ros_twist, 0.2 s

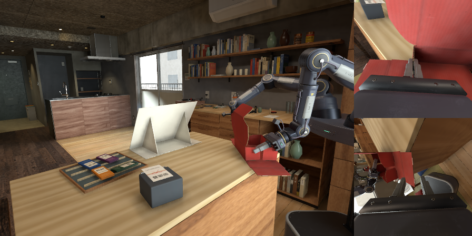R 542 -279 852, 1 77 -64, -1 -64 -77, 40. L 571 153 857, 88 -1 -48, -1 -100 0, 2. Base. Camera 905 1087 1206, 5 -98 -19, -100 -4 -2

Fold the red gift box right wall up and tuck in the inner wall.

right_twist: {linear: {x: 0.007, y: 0.024, z: -0.193}, angular: {x: 0.00, y: 0.00, z: 0.04}}
right_gripper: {position: 0.040}
left_twist: {linear: {x: 0.000, y: 0.000, z: 0.000}, angular: {x: 0.00, y: 0.00, z: 0.00}}
left_gripper: {position: 0.000}
cmd_vel: {linear: {x: 0.000, y: 0.000}, angular: {z: 0.00}}
